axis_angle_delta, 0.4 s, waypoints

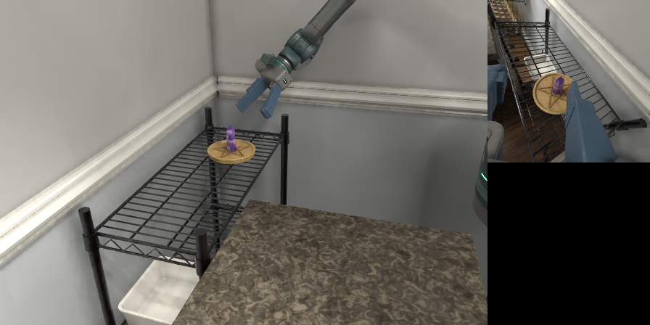R 789 -63 125, 53 62 -58, 77 -64 1, 90. Camera 401 1020 526, 30 -84 -45, -95 -33 -3

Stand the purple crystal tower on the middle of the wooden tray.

position: -1.3 -1.7 3.0; rotation: -0.07 0.72 0.69 0.4; gripper: 9.0
